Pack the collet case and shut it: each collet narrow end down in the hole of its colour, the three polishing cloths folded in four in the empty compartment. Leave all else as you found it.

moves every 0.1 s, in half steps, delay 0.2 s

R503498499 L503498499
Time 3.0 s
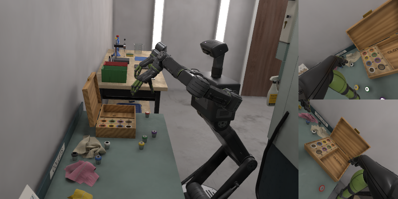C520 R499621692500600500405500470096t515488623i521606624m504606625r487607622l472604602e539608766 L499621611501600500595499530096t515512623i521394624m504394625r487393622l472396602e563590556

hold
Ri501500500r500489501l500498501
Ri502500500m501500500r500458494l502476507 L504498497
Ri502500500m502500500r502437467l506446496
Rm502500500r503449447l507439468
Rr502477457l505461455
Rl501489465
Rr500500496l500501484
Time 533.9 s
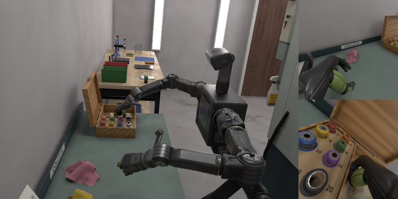C520 R463691657503600500400503497000t514539624i527547625m507551625r490540561l479540555e548628701 L493659487499582557600505494039t515480624i523426625m506426625r490460566l479461560e592624446

R494506503r500501497l500501498
R494504503l500501498
R495504502l500501498
R495504502r500501499
R496504503l500501499
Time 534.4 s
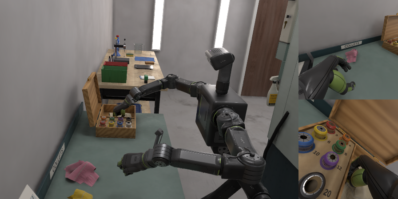C520 R462691657503600500400503497000t514539624i525549625m507551625r490541557l478541552e547628701 L493659487499582557600505494039t515480624i523426625m506426625r490460566l479461560e592624446

R496504503r499502499
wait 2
R501502503
R501498503
R498492504500502500500
R494488503
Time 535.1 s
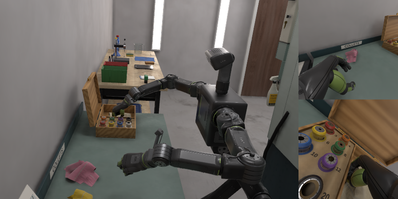C520 R460691657503600501400503497000t514539624i525549625m507551625r490542556l478542551e547628700 L493659487499582557600505494039t515480624i523426625m506426625r490460566l479461560e592624446

R494484503499504502500
R494486503
R494488503499504502500
R496490503
R499492502
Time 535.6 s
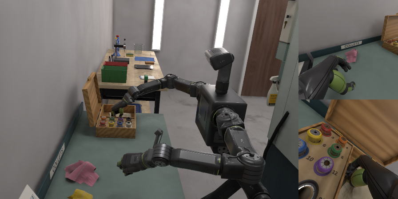C520 R458688657502600500400502499000t514539624i525549625m507551625r490542556l478542551e546627700 L493659487499582557600505494039t515480624i523426625m506426625r490460566l479461560e592624446

hold
hold
hold
R496496503502502501500
R491494504502504501500
R488492505499506502500
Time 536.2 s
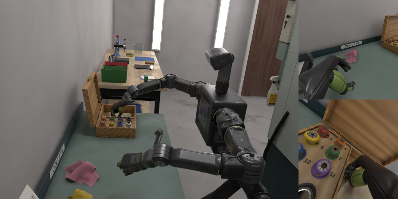C520 R458687658502600500400502500000t514539624i525549625m507551625r490542556l478542551e545627699 L493659487499582557600505494039t515480624i523426625m506426625r490460566l479461560e592624446

R488492505499506502500
R487494507501508503500
R486494508501508503500
R486498508499508502500
R486500508500510500500
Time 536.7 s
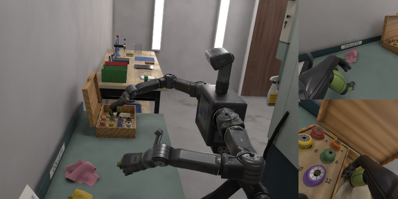C520 R454686659500600500400500507000t514539624i525549625m507551625r490542556l478542551e543627698 L493659487499582557600505494039t515480624i523426625m506426625r490460566l479461560e592624446

R485504510500512500500
R488504509500510500500
R491504509500508500500
R494502506500506500500
R497500505
